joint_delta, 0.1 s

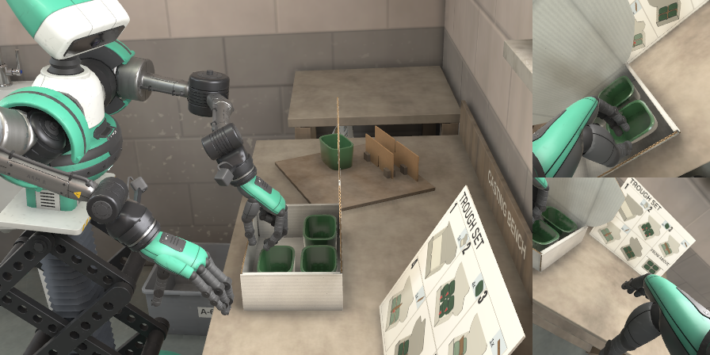R joints 42 127 -52 122 110 -28 2, 385 -475 164, 0 0 -100, 100 0 0, 96, tips 15 -12 123, 21 106 124, 4 106 125, -13 107 122, -28 104 102. L joints 91 -11 -86 70 57 -88 82, 471 -201 111, -21 -1 -98, -98 -1 21, 14, tips 15 -30 124, 23 -59 125, 6 -59 124, -10 -42 58, -22 -41 52. Torso joints 230. Base. Camera 634 -1414 832, -11 90 -43, 99 9 -6

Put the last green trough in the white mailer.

R497500502501498500504500 L532558493570521485522508t500502500i500494500m500494501r500502506l501501505
